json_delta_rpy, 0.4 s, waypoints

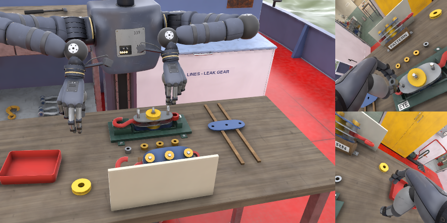R 479 -270 128, 0 0 -100, 94 -35 0, 72, tips 15 3 124, 24 90 125, 7 90 125, -10 40 66, -22 39 60. L 429 55 123, 0 0 -100, -99 10 0, 13, tips 14 -30 124, 24 -57 126, 6 -60 125, -10 -42 57, -22 -42 51. Base. Camera 1387 -341 734, -78 32 -54, 35 93 4

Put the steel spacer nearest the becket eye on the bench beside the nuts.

{"right": {"position": {"x": 0.3, "y": 0.2, "z": -0.1}, "thumb": {"thumb_x": 0.1, "thumb_y": 0.2, "thumb_z": 0.0}, "index": {"index_x": -0.1, "index_y": 0.2, "index_z": -0.1}, "middle": {"middle_x": 0.0, "middle_y": 0.2, "middle_z": 0.0}, "ring": {"ring_x": 0.0, "ring_y": 0.0, "ring_z": -0.7}, "little": {"little_x": 0.2, "little_y": 0.0, "little_z": 0.0}}, "left": {"position": {"x": 58.2, "y": 21.2, "z": -8.1}, "rotation": {"roll": 0.0, "pitch": 0.1, "yaw": 0.0}, "grip": 0.00, "thumb": {"thumb_x": 1.5, "thumb_y": -12.2, "thumb_z": -3.1}, "index": {"index_x": -1.5, "index_y": 6.7, "index_z": -2.5}, "middle": {"middle_x": -0.2, "middle_y": 5.7, "middle_z": -2.2}, "ring": {"ring_x": 0.1, "ring_y": -1.9, "ring_z": -0.9}, "little": {"little_x": 0.4, "little_y": 0.0, "little_z": -0.2}}}
